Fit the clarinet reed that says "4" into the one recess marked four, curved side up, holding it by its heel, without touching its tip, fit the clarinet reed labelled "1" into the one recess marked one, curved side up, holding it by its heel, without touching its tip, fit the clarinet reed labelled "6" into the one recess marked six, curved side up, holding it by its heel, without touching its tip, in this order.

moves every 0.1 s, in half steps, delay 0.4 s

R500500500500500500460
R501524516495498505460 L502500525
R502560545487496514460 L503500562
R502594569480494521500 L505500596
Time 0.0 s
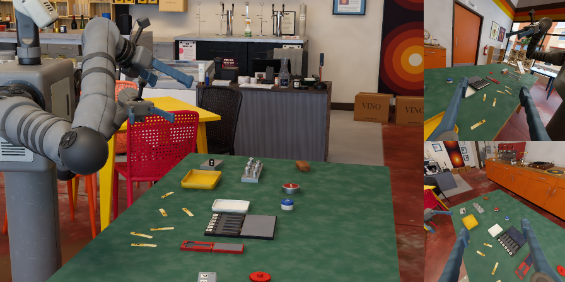C514 R475557658562550561573491432124e436577553 L453600745542507410410495457124e368652781

R500608579478494522500 L505500611e498466559
R494612580475494524460 L504500614e500464559
R490612579475494524460 L504500614e499460561
R484612580475494524460 L503500616e499456563
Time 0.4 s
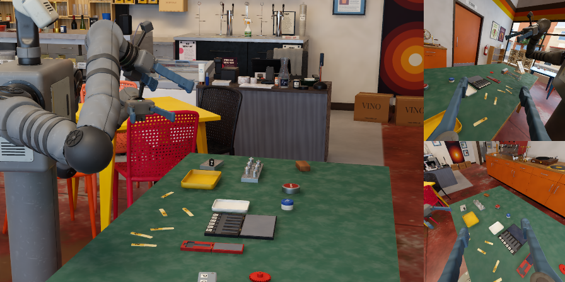C514 R475563662559555559574492434121e438577555 L453600751542507410410495457124e368651783

R480612580473494524460 L504498614
R476612579474492522460 L506500615
R476612579474492522461 L506500615
R478612577474492522500 L504500590
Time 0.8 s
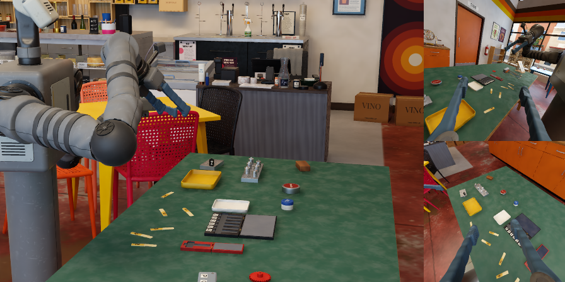C514 R475582676548571552578494438068e449576567 L454601770542507409409495458124e368645794

R480612578474492522500 L503498553
R482612578474492522500e531526609
R484612578474492522500e524530614
R484612578474492522500e518530615
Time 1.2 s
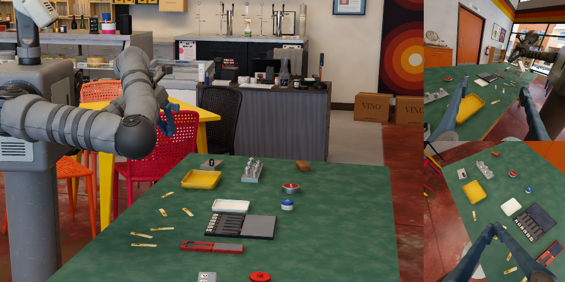C514 R471601690535584542581495442000e458577583 L455600790542507409409495458124e367636805

R486610579472492519500e511528618
R486608577474492518500
R487606575474492518500
R487600571477492516500
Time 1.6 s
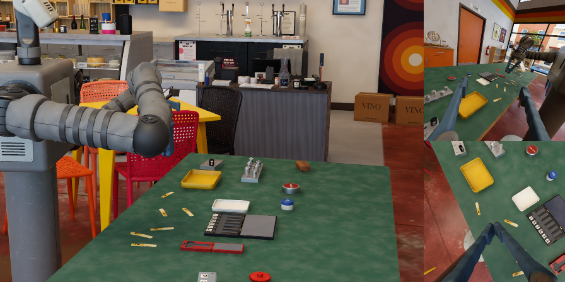C514 R468621704521593529584497446000e464580602 L455600795542507409410495458124e368632809

R488592565479492515500
R490584557481494513500
R493576550484494511500
R495558538489496506500
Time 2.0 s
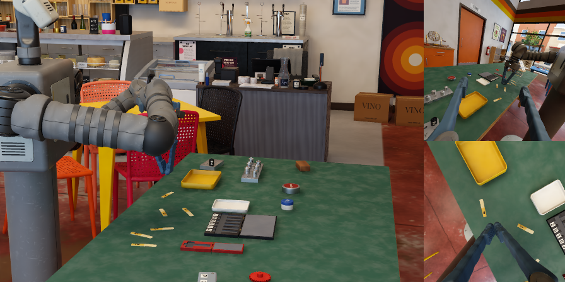C514 R466640717509599514587499451000e466585623 L455600795542507410410495458124e367632809

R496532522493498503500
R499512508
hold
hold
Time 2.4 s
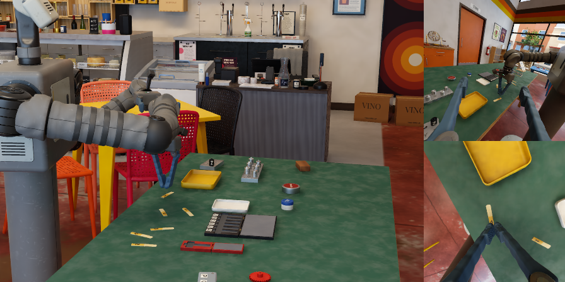C514 R464654727501600502589500454000e463589640 L455600795542507410410495458124e367632809

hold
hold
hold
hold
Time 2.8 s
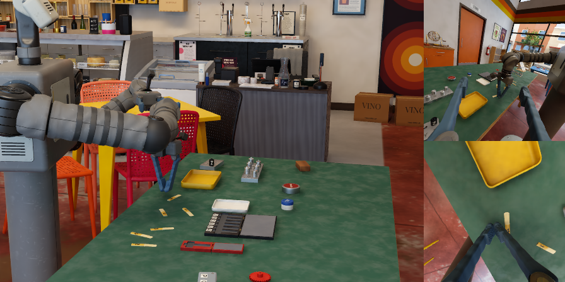C514 R464657728500600500589500455000e462590645 L455600795542507410410495458124e367632809

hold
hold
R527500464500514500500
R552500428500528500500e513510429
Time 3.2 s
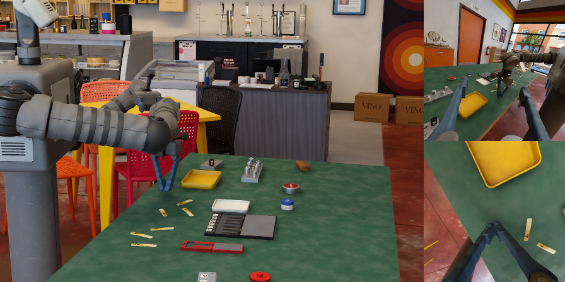C514 R464657728500600500589500455000e462590645 L455600795542507410410495457124e367632809

R568500403500538500500e515512407
R566500406500536502500
R544500435500526500500
R524500466
